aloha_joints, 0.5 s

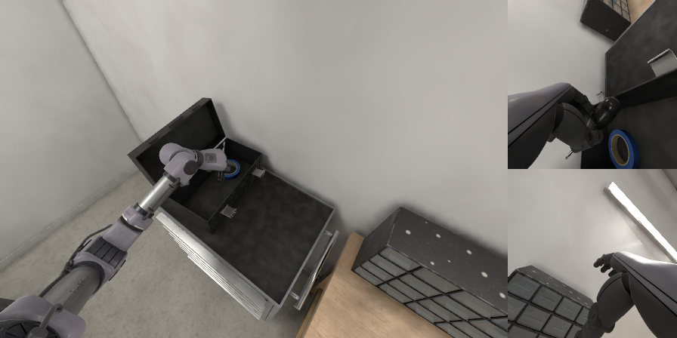R joints -35 27 134 -53 -28 77, 403 -326 1269, 76 -9 -64, 63 -13 77, 96, tips 15 -25 117, 27 118 117, 5 119 118, -17 118 114, -42 114 95. L joints 13 38 96 54 -60 -61, 579 455 1148, 44 26 -86, -60 79 -6, 19, tips 16 -30 124, 22 -66 125, 5 -64 125, -12 -43 56, -28 -40 51. Torso joints 700. Base. Head 35 51. Camera 222 44 1808, 51 36 -78, 58 -82 0
[0.221, 0.662, 1.668, 0.939, -1.041, -1.059, 0.20, 0.016, -0.030, 0.124, 0.022, -0.066, 0.125, 0.005, -0.064, 0.125, -0.012, -0.043, 0.056, -0.028, -0.040, 0.051, -0.615, 0.476, 2.332, -0.926, -0.494, 1.348, 1.00, 0.015, -0.025, 0.117, 0.027, 0.118, 0.117, 0.005, 0.119, 0.118, -0.017, 0.118, 0.114, -0.042, 0.114, 0.095, 0.700, 0.000, 0.000, 0.000, 0.614, 0.899]

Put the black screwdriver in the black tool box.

[0.241, 0.575, 1.464, 0.918, -0.925, -1.208, 0.05, 0.017, -0.047, 0.119, 0.022, -0.058, 0.123, 0.005, -0.057, 0.122, -0.012, -0.043, 0.056, -0.027, -0.040, 0.051, -0.615, 0.475, 2.332, -0.926, -0.495, 1.348, 1.00, 0.015, -0.024, 0.117, 0.027, 0.117, 0.117, 0.005, 0.118, 0.118, -0.017, 0.118, 0.114, -0.043, 0.114, 0.094, 0.700, 0.000, 0.000, 0.000, 0.613, 0.899]
